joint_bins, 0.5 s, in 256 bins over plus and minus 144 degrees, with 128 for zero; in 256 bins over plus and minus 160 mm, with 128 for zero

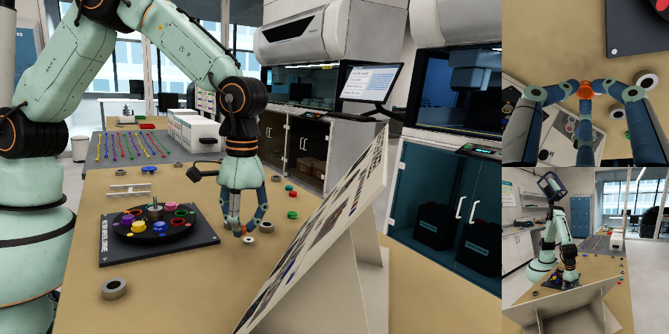R joints 61 29 93 11 53 -104, 251 -463 54, 1 -1 -100, 80 60 0, 19, tips 0 -18 146, 15 9 146, -15 9 146. Torso joints 232. Base. Camera -86 -878 328, 63 73 -27, 76 -65 4

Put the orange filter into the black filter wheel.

128 112 147 128 125 128 7 128 128 128 128 128 128 128 128 128 128 128 128 128
